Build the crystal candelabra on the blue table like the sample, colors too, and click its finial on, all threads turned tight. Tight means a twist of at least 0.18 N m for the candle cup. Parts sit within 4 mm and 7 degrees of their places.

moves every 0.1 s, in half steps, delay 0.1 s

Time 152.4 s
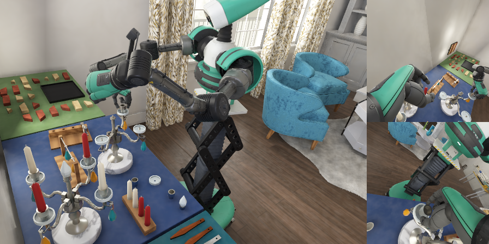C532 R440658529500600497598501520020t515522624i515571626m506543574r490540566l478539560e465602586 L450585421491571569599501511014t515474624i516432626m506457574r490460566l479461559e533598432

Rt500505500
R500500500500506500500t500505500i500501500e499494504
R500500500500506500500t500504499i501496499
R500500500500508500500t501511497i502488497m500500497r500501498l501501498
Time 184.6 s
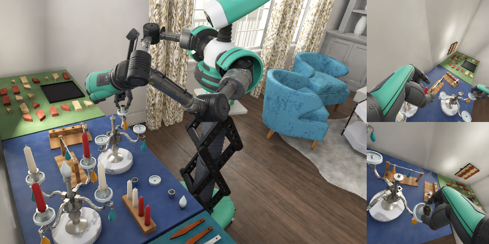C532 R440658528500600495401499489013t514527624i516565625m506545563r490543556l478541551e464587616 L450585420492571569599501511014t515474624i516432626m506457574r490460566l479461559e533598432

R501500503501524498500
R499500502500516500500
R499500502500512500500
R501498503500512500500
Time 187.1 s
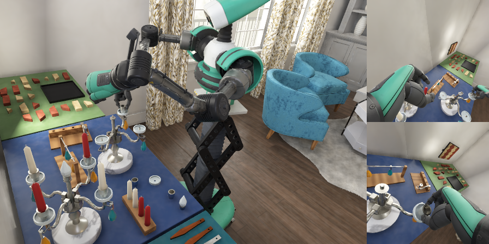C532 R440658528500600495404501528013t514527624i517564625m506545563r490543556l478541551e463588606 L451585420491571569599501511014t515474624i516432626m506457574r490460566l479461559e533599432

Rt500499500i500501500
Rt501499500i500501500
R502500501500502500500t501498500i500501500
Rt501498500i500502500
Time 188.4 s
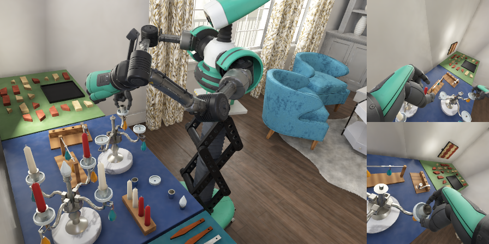C532 R440659528500600495404501529024t515520624i515574625m506544574r490541565l478540557e463588606 L450585420491571569599501511014t515474624i516432626m506457574r490460566l479461559e533599432

R500498500l500500502 L502502501t500502500i499498500
R500490500 L506518506497492497500t500508500i499492500
R500480500 L514540514493480495500t500509500
R502472501 L526566524488468492500i500494500
R502470501 L536586532485460488500
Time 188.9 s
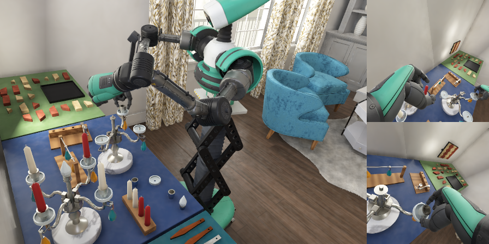C532 R440657528500600495404501529024t515520624i515574625m506544574r490541566l478540559e463588606 L451588422489573567599500517024t515480624i515426626m506457574r490460566l479461559e537604431

R501472503 L541600540484458486500
R501472504 L542606544482456485500
R494474517497498501500 L541608546481456483500
R485476535495496502500 L542608544481456481500
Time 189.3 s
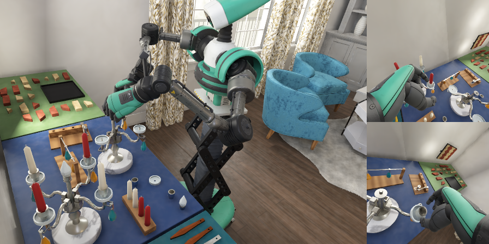C532 R440651529500600495404501529024t515520624i515574625m506544574r490541566l478540559e463586608 L458608427477581554589495545028t515483624i515423626m506457574r490460566l479461559e558618428

R475470559494494504500 L542608542483458481500e569520507
R471462577492494506500 L545608541483458481500
R466452592492494506500 L548608538483458481500
R461446599494496504500 L549608534483458481500
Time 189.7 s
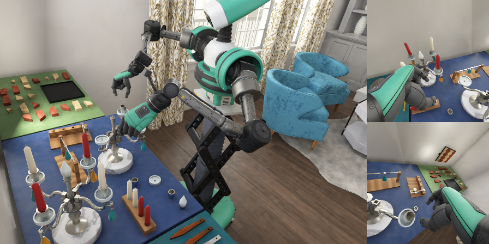C532 R436645538497600491403500526024t515520624i515574625m506544574r490541566l478540559e466584621 L466630435474590536570492571028t515483624i515423626m506457574r490460566l479461559e574622430

R458442602e551486603 L551608531486460480500
R458444602e554484589 L550608528486460480500
R456444601503502497500 L551608522485460482500
R455446599506504496500 L554608521487462483500
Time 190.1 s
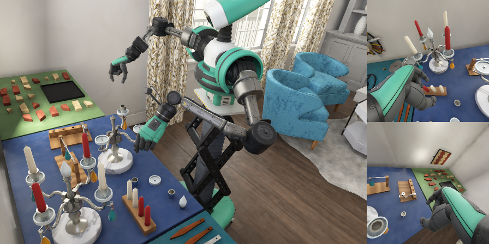C532 R428634558495599488403498524024t515520624i515574625m506544574r490541566l478540559e475581641 L476651441478596519546493588028t515483624i515423626m506457574r490460566l479461559e579626432

R454448594508506494500 L555606519489462483500
R456452588510508495500 L556606515491462484500
R461462573508506494500 L557606514493462485500
R467472556505504498500 L558606510495462485500e508540532
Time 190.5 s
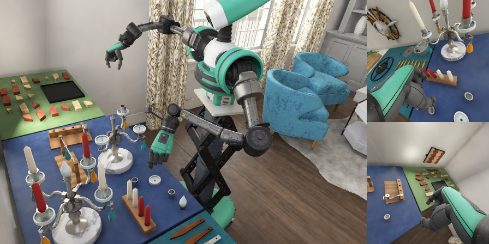C532 R419624578498600493404500527024t515520624i515574625m506544574r490541566l478540559e483581651 L487673444486599507520496598028t515483624i515423626m506457574r490460566l479461559e580633437

R480486531 L559606508495464485500e508536532
L559604506496464488500e510534533
R500498500 L552590503497468490500
L544572503499474491500
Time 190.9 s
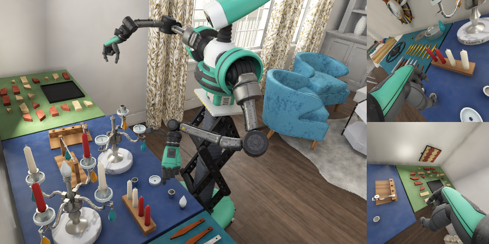C532 R414620585500600495404501529024t515520624i515574625m506544574r490541566l478540559e485581653 L499695446494600501495499600028t515483624i515423626m506457574r490460566l479461559e582641444

L530550500500482494500
L521536501501486496500
L511520500
hold
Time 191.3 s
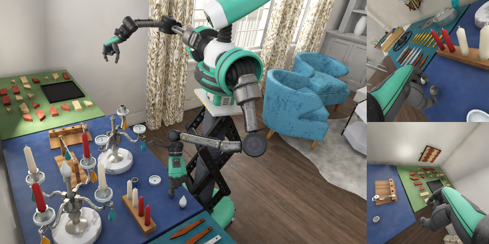C532 R414620585499600495404501529024t515520624i515574625m506544574r490541566l478540559e485581653 L506706446499600500480500598028t515483624i515423626m506457574r490460566l479461559e584645449

hold
L500498500
hold
L500504500
L498516499
L498528499
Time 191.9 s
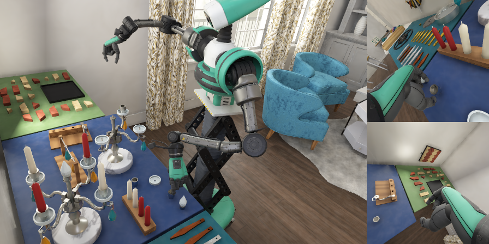C532 R414620585499600495404501529024t515520624i515574625m506544574r490541566l478540559e485581653 L507708446499600500479499598028t515483624i515423626m506457574r490460566l479461559e584645449

L498532499
L500528500
L500520500
L500512500
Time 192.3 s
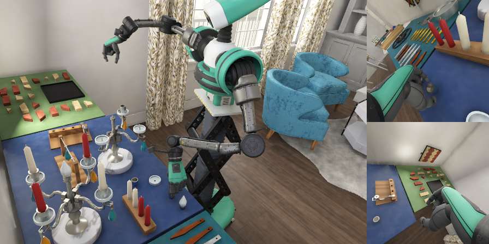C532 R414620585499600495404501529024t515520624i515574625m506544574r490541566l478540559e485581653 L507713446499600500479499598028t515483624i515423626m506457574r490460566l479461559e583647451

hold
hold
L500500500
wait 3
Lt500495500i500506499
hold
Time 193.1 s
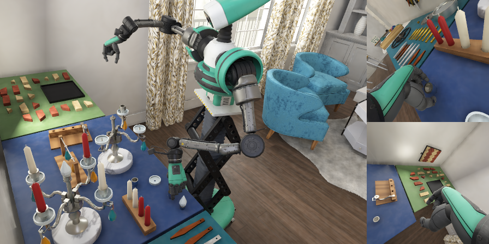C532 R414620585499600495404501529024t515520624i515574625m506544574r490541566l478540559e485581653 L507715446499600500479499598028t515483624i515423626m506457574r490460566l479461559e583647451

Lt500495500i500505500
Lt500496500i500504500
Lt500497500i500504500
Lt500497500i500505500
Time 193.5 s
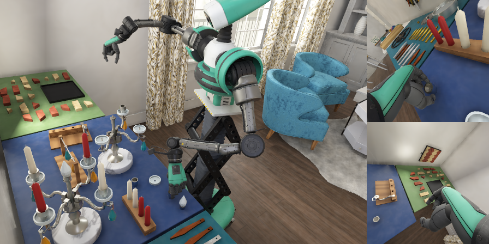C532 R414620585499600495404501529024t515520624i515574625m506544574r490541566l478540559e485581653 L506715446499600500479499598019t515477624i515430625m506457574r490460566l479461559e583647451

Lt500496500i500504500
Lt500496500i500499500
Li501505499
Lt501490498i502512497m500500497r500500497l500500498
Lt501484496i502519495l501500497
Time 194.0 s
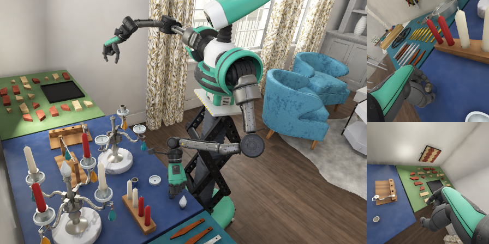C532 R414620585499600495404501529024t515520624i515574625m506544574r490541566l478540559e485581653 L506715446499600500479499598015t515474625i515432625m506457574r490460566l479461559e583647451

Li502517495m500500497r500500497
L500494500t501482495i502517495m500500497r500500497l501499497
L500484500t502485496i502514496m500500497r500500497
L498468499501504498500t501490498i501509498m500500497r500500497l500500498
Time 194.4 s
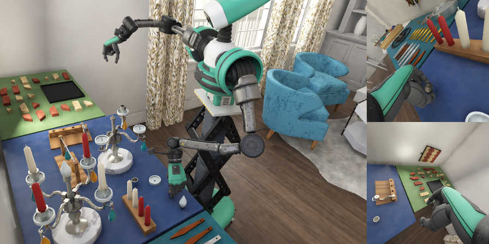C532 R414620585499600495404501529024t515520624i515574625m506544574r490541566l478540559e485581653 L507715446499600500479499598014t515474624i515434625m507456570r490460562l479461556e583647451

L496454501501516498500t501492498i501508498m500500497r500500497l500500498e505476474
L488434504502530501500i501509498m500500497l500500498e510462461
L480414508504542501500t501489497i502511497m500500497r500499498l500499498e511450451
L470398513506550502500t501487497i502512497
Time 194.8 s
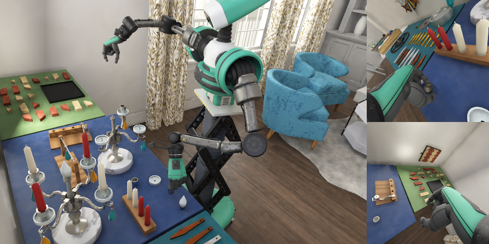C532 R414620585499600495404501529024t515520624i515574625m506544574r490541566l478540559e485581653 L506706446499600501489499599014t515474624i515434625m507456566r490460559l479460553e584643447

L462392518506554502500t501486496i502514496m500499498r500499498l500499499
L453392526505554504500t501484496i502516496l500499499
L450394533505552504500t502483495i503517495r499499499
L447398541503550503500r499498499
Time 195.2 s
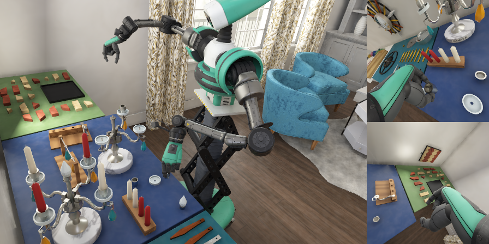C532 R414620585499600495404501529024t515520624i515574625m506544574r490541566l478540559e485581653 L498686450498600504525496597014t515474624i515434625m507455563r490459557l478459551e584633438

L445402547501546504500e457490485
L444410557501542504500e442506496
L443416567499538504500e425520508
L439426576498536506500
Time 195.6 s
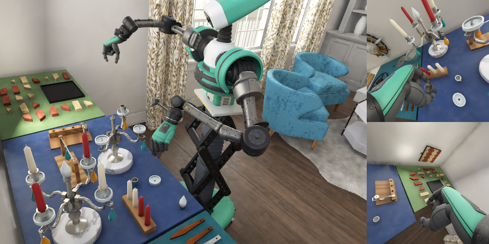C532 R414620585499600495404501529024t515520624i515574625m506544574r490541566l478540559e485581653 L488666459498600506555496584014t515473624i516434626m507455563r490457556l478458551e576631435

L438438584496532505500
L439454589495530502500
L442470592495526502500
L449486584495522502500
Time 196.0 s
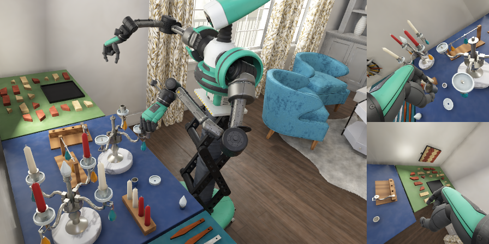C532 R414620585499600495404501529024t515520624i515574625m506544574r490541566l478540559e485581653 L475653475497600503572500569014t515473624i516434626m507455563r490457556l478458551e557637440

L462498567497516503500
L473504548497510501500
L482506532499504502500
L488504521
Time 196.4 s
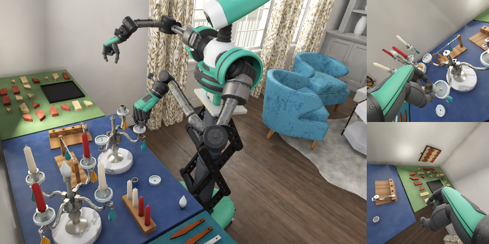C532 R414621585499600495404501529024t515520624i515574625m506544574r490541566l478540559e485581653 L467652489496600500580503560014t515473624i516434626m507455563r490457556l478458551e544641448

hold
hold
hold
hold
